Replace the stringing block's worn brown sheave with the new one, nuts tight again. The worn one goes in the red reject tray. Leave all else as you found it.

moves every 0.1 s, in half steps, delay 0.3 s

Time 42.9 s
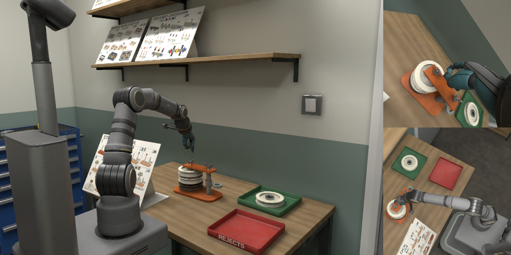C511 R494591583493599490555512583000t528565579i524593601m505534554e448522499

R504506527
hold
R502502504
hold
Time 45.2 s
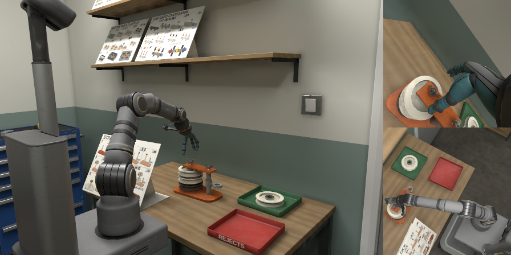C511 R496593597500600500556500583080t513491603i517588605m504589605e448527506

R501552498t500507500i500489500m500488500
R501542498t500508500i500489500m500488500
R501530498i500499500m500500499
R501518498t501514498i500496499m500499499
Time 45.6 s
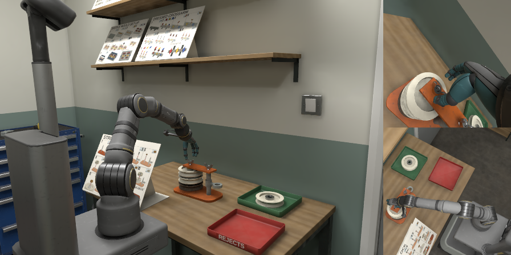C511 R496600597500600500557500582049t513510604i517572606m504573605e448529508

Rt500502500i500497500m500497500
Rt500504499i500493499m500495500
Rt500496501i500499501m500499501
Rt500499500i500499500m499500500
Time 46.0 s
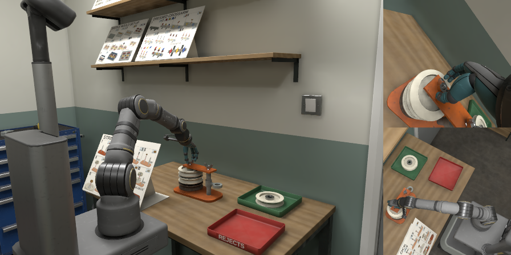C511 R496605597500600500557500582034t513520604i517565605m504567605e449530509

Rt500497501i500501500m500499500
Rt500501500i500496500m500497500
Rt500504500i500495500m500495500
Rm500495500
Rt500504500i500494500m500495500
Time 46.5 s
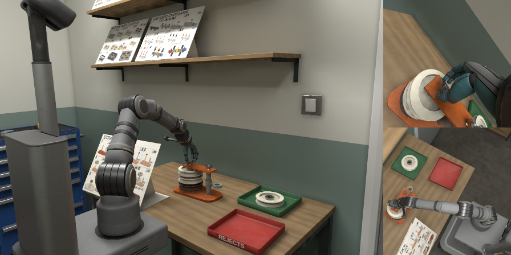C511 R496605597500600500557500582032t513518604i517562605m503564605e449530509

R501500498t500504500i500495500m500495500
Rt500501500i500495500m500495500
Rt500498500i500494500m500495500
Ri500494500m500495500
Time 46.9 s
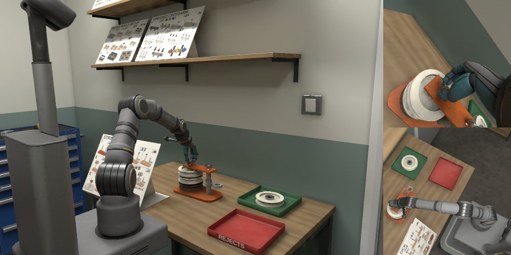C511 R496605597500600500557500582022t513522604i517556606m503558605e449530509

Ri500499500m500495500
Rm500495500
Rm500495500
Rt500505499i500493498m500499499
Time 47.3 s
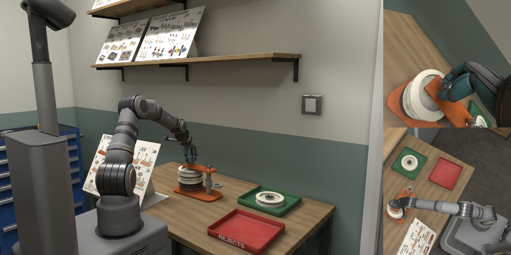C511 R496605597500600500557500582018t513520604i517551606m503552605e449530509

Rt501511498i500490497m500497498
Rt501515496i500487496m500496497
R501498498t501513497
R501490498t501513497i499488496m500495498
R501478498
R501458498
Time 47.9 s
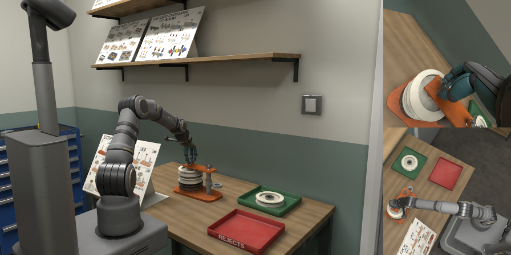C511 R496606597500600500557500582014t513523604i518550606m503550605e449530509

R503438497m501496498
R513416490500498500500
R527414483499496502500i500496499m500498500
R557418469500494500500t500505498i500496499m500498500
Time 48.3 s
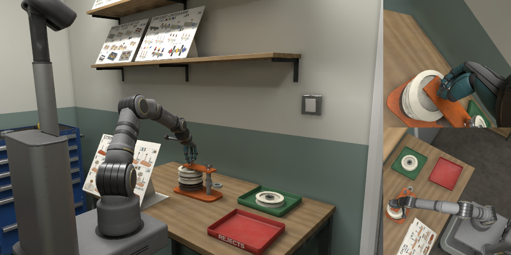C511 R496603597500600500557500582007t514527604i518545604m503547604e449530509

R585432451500492500500t499498502i500502502m500499502
R609456437500492500500t499498502i500501502m500498502
R621480432500490500500t500500502m500498501
R617510434t500503501m500497500
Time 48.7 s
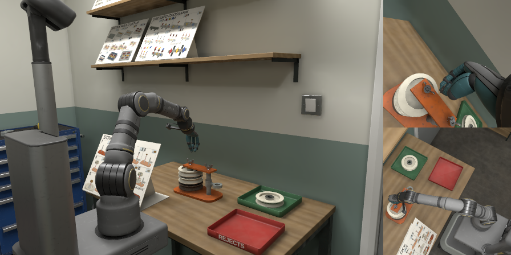C511 R499591595500600500556500583000t513533602i518541603m503545604e450527505

R585518451500494500500t500504501
Rt500505500
R520508488t500503499i500497499
Rt501509497i499494498m500497499
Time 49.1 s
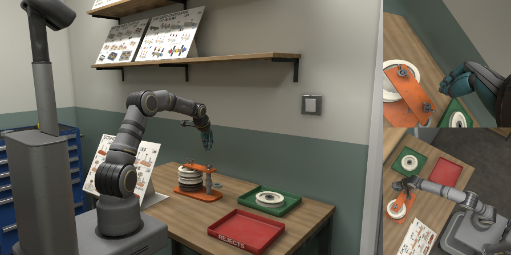C511 R518587585500600500552500586000t513532605i518542605m504542605e458526501

Rt500504498i499496498m500499499
hold
R501494498i500497499
R500484500
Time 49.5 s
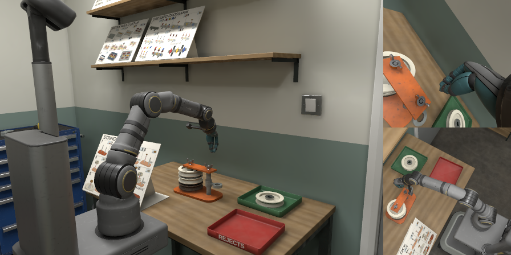C511 R522589582500600500551500586000t513535604i518542606m504541605e461526500

R492474501499500502500
R468472507495502503500m500499500
R439482514492504506500
R411500522488506508500
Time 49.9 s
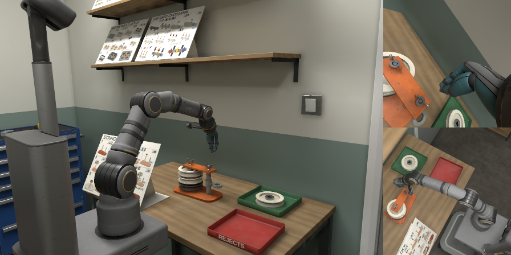C511 R522588582500600500551500586000t512534604i518541605m504541604e461526500

R399518525485506508500
R397530524484506510500
R406534523485506508500
R419532519488504508500
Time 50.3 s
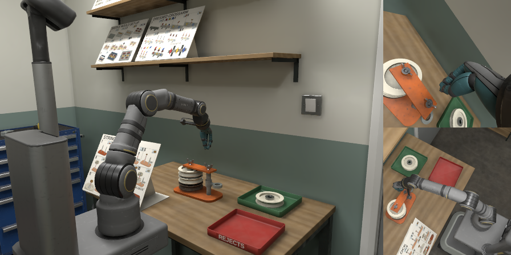C511 R513586585497600496552505585000t512534604i518541605m503541605e458525500

R435526516491504508500
R451520512493502505500t501504499i500499499
R466514506495502503500
R482508503
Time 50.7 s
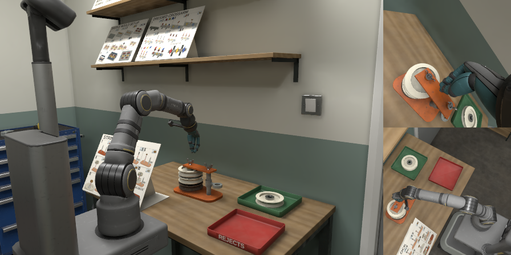C511 R498591588493599488554514583000t512534604i518541605m503541605e452526503

hold
hold
hold
Rt500503499i500501500
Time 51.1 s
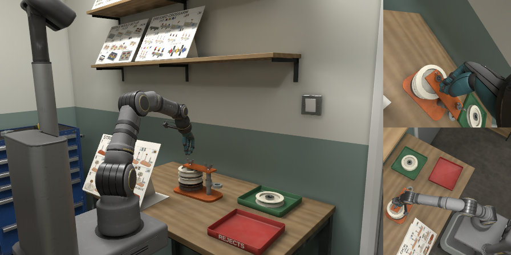C511 R493593589491599486555517582000t512533604i518540605m503541605e450526504

Rt504504499i501508502m500503501
Rt525515493i504534503m499518506
Rt538527483i506561493m498551504
Rt536537471i505572477m500571491
Rt517539465i502555472m501569476
Rt500531470i500529479
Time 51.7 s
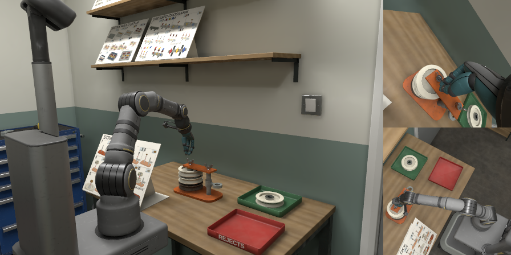C511 R493593589491599486555517582000t517536604i519547607m503545606e450526504

Rt499517481i499506494m501513491
Rt499507493i499498502m501498501
Rt499498503i500491508m500468517
Rt492490512i502484512m501426504
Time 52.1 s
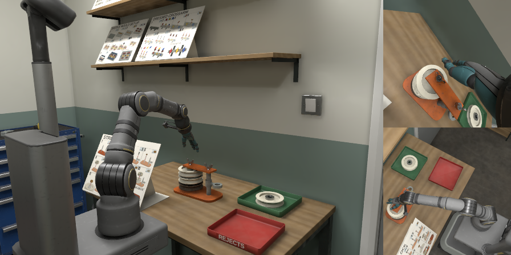C511 R493593589491599486555517582030t554573575i523616587m503617597e450526504

Rt483485515i502483511m501415469
Rt480484512i502484508m501439451
Rt483491505i501492503m500478459
Rt491495502i500495501
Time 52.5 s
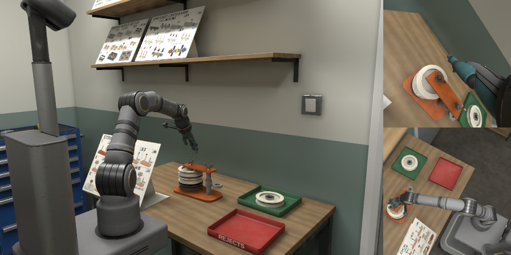C511 R493593589491599486555517582006t549582568i523608593m504593606e450526504

Rt496497501i500497500m500500494
R500500500t499499500i500502498m500501495
R500508500t500499500
R498518499m500501498
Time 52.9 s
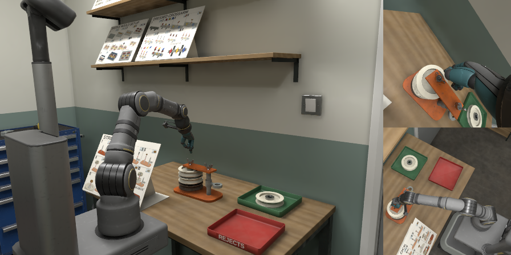C511 R493593589491599486555517582000t528568579i524590604m504533558e450526504

R498534499
R500546500i501504498
R501548498
R501542498
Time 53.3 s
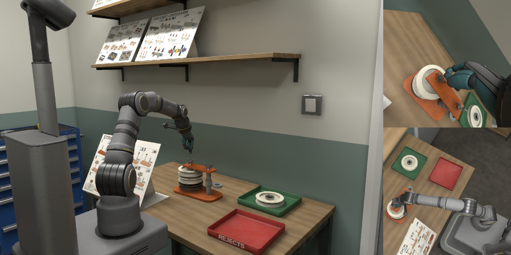C511 R493594589491599486555517582000t528566579i524589604m504534554e450527505

R496530499
R484520500
R477510499
R473504495
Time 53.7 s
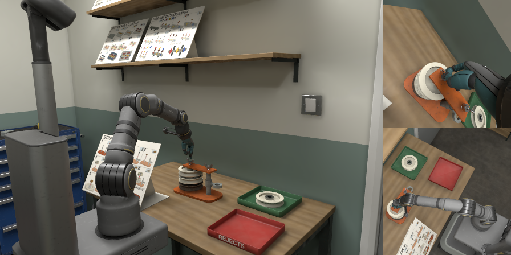C511 R492601589491598485555517582000t528566579i524589604m504534554e450528506

R472500484i500503498
R469500474i501502498
R476500457i501502497
R490498443
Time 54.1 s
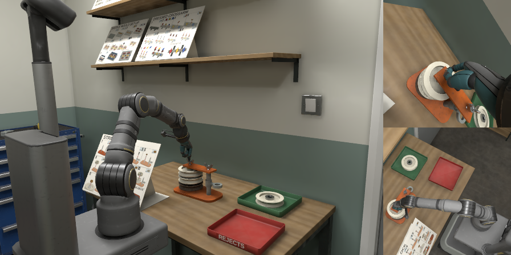C511 R490603589491599486555517582000t528566579i524591604m504534554e449528506

R520498441
R551498451i500500498
R568498484
R571498520i498499499
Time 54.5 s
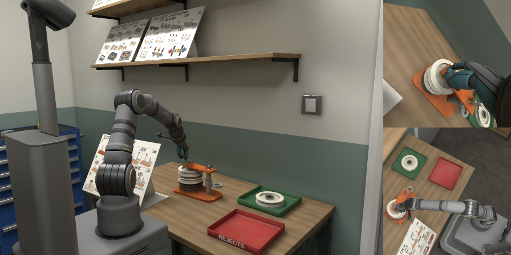C511 R486603584491599486555517582000t528566579i525593602m504534554e447524502

R545498553i497500500
R509498570
R466500557i499500502
R436498530i500499502
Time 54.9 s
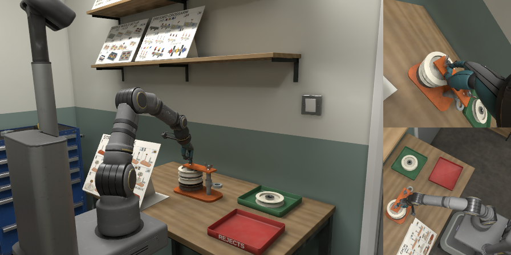C511 R492603579491599486554517582000t528566579i527592600m504534554e450524500

R435498485i500497502
R451498449i500500501
R489498431
R531498432
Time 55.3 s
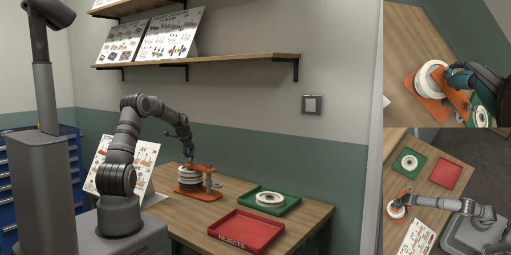C511 R492603589490598485555518582000t528566579i524593601m504534554e450528506

R561498465
R574498502
R555500540
R523498566
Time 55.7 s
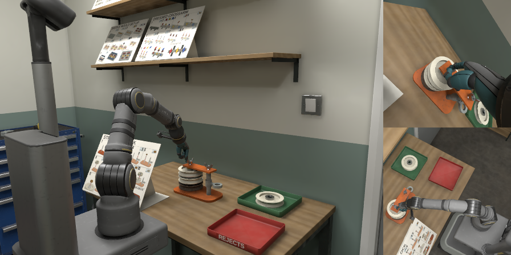C511 R487603581491599486555517582000t528566579i524593602m504534554e447523499

R486498564
R460498545
R453498519
R457498498
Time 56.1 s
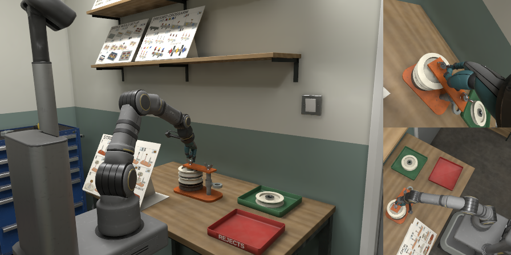C511 R496603584490598485555517582000t528566579i524593602m504534554e452526503

R472498490
hold
hold
hold
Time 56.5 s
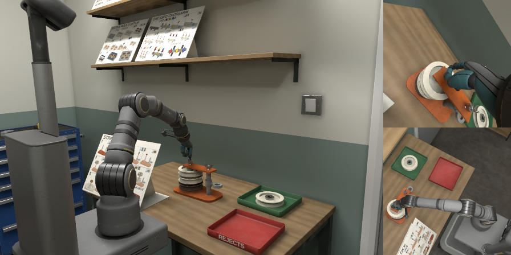C511 R490602589491598485555517582000t528566579i524593602m504534554e450527506

hold
hold
R504496501
R506492505
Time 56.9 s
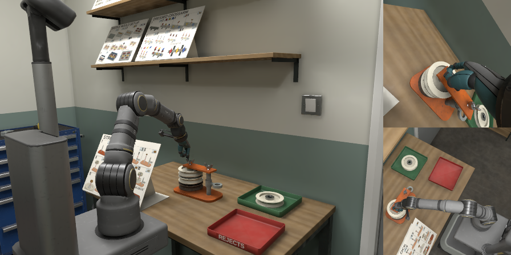C511 R488602588491599486555517582000t528566579i524593602m504534554e448526505

R506484505
R505472504
R503454500504500498500
R506436502508500496500
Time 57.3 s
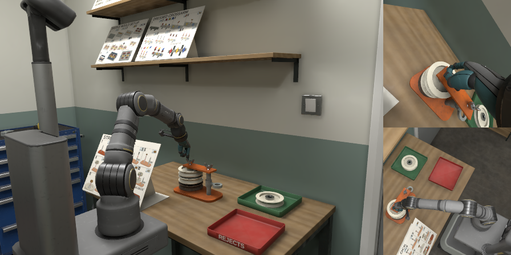C511 R488602588491599486555517582000t528566579i524593602m504534554e449527505

R517434514514500493500
R530444530517500488500
R536470538517500488500
R538494539517500488500
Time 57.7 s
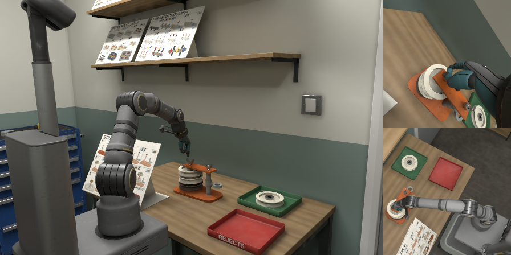C511 R489598589491599486555516582000t528566579i524593602m504534554e448525503

R530510530513500490500
R520516519511500493500
R512514510
hold
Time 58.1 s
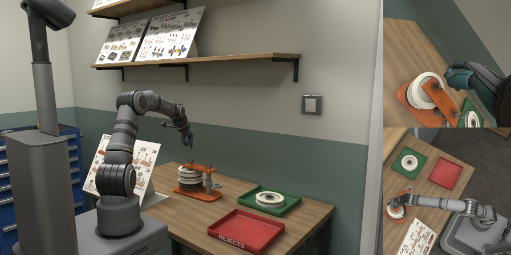C511 R493590593496600494556507583000t528566579i524593602m504534554e449526504

hold
hold
hold
hold
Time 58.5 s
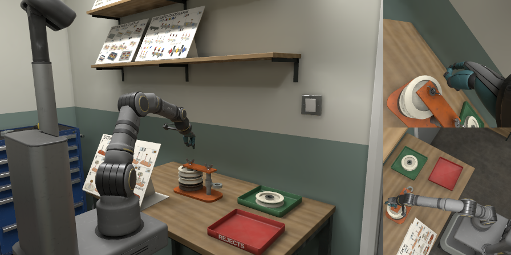C511 R496592597500600500556500583000t528566579i524593602m504534554e450527505

Rt499494507i499499501m500499504
Rt497476520i497498501m500501521
Rt492445527i495497502m499522544
Rt490438520i495497502m499550547
Rt488445506
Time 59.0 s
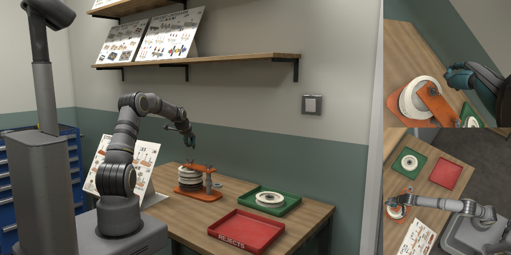C511 R496593597500600500556500583000t528564582i523593602m504533556e450527505

Rt491468497m500534510
Rt494483496m500516500
Rm500510499
hold
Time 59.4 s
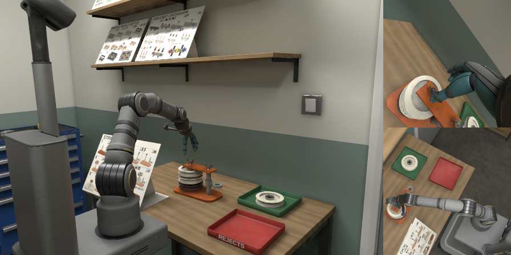C511 R496593597500600500556500583069t517501606i518589604m503576606e450527505

hold
hold
R503510497500498500500t500503501i500493501m500496500
R504522498t500509501i500487501m500490500e498504506
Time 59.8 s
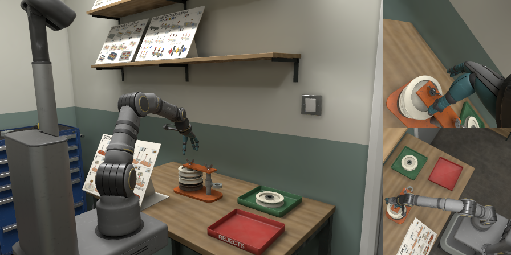C511 R496593597500600500556500583080t513490603i518589604m504588605e450527505

R504538498500496500500t500511501i500486501m500488500e498508512
R503550500t500512500i500488500m500488500
R501554498t500511500i500488500m500488500
R501552498t500512500i500489500m500488500
R501542498t500513500i500495500m500488500
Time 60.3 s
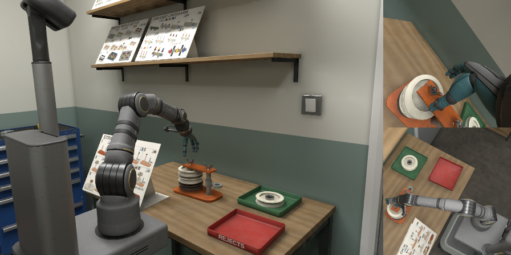C511 R496595597500600500555500584069t513497605i518578605m504581605e450528506

R501530498i500495500m500495500
R501518498t500504500m500496500
Rt500499500i500499500m500499500
Rt500503500i500497500m500497500
